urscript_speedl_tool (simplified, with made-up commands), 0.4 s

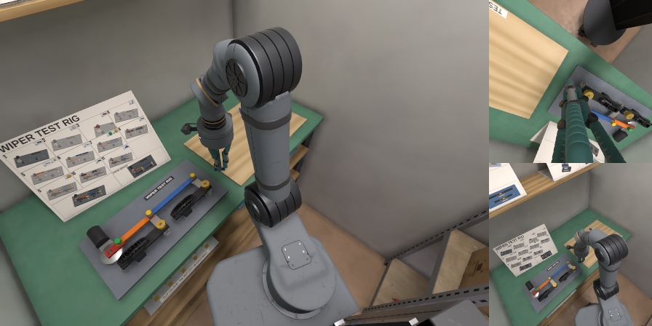R -81 605 456, 0 100 1, 57 0 -82, 13. Camera 732, 0 79 61, 100 0 0

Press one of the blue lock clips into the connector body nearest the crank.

speedl(in_tool([-0.242, 0.055, -0.032, -0.01, 0.01, -0.56]), a=5)
rq_move(255)
